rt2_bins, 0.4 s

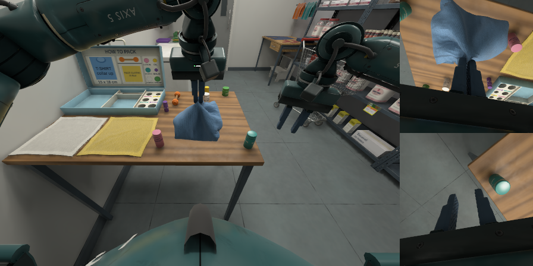R 421 -259 159, -2 5 -100, 41 91 4, 28. L 451 5 235, 28 0 -96, 0 100 0, 3. Base. Head 0 42. Camera 113 0 409, 74 0 -67, 0 -100 0

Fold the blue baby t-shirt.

0 128 128 128 128 128 128 190 174 128 120 128 124 128 255 128 128 128 128 128
